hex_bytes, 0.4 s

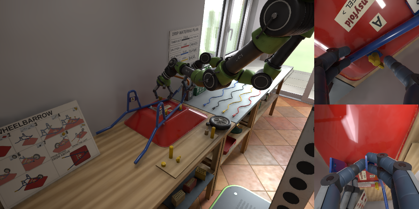R 204 556 1230, -25 93 -28, 75 0 -66, 0, tips 0 -7 144, 12 7 145, -12 6 145. L 45 596 1192, -1 100 7, -100 -2 8, 58, tips 0 39 146, 12 -36 147, -12 -36 147. Base. Camera 730, 0 48 88, 100 -1 0

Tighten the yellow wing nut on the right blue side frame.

800800800800800800FFC80080080080080080080080080079D87480677074224EA738007B7801800846800800845801800800800
